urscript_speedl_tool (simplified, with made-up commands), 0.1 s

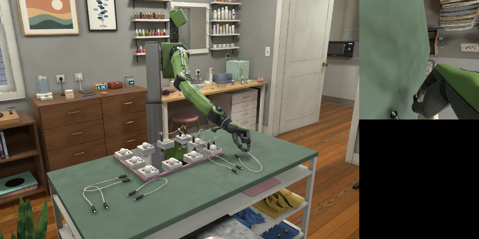R 300 537 1257, 15 62 -77, 98 2 21, 1, tips 15 36 124, 16 59 125, 7 45 65, -10 42 58. Base. Camera 1415, -1 29 96, 100 2 0

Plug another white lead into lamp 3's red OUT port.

speedl(in_tool([-0.006, 0.002, 0.002, 0.00, 0.00, 0.00]), a=5)
rq_move(255)
set_thumb([0.000, 0.000, 0.000])
set_index([0.000, 0.000, 0.000])
set_middle([0.000, 0.000, 0.000])
set_ring([0.000, 0.000, 0.000])
set_base([0.000, 0.000, 0.00])
